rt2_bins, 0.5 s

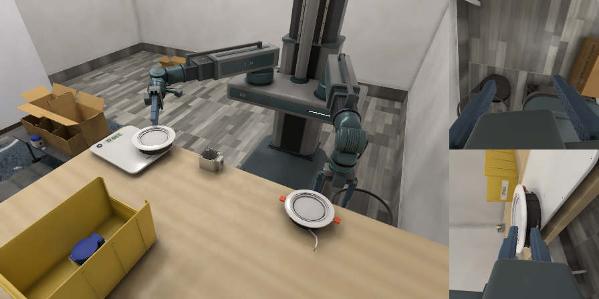R 652 -290 795, 79 57 -24, -19 -14 -97, 17. L 536 300 614, 0 0 -100, 26 -97 0, 80. Camera 1187 304 1262, -68 -40 -61, -50 86 -1

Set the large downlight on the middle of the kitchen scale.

0 138 138 128 128 129 133 201 128 128 128 128 128 128 0
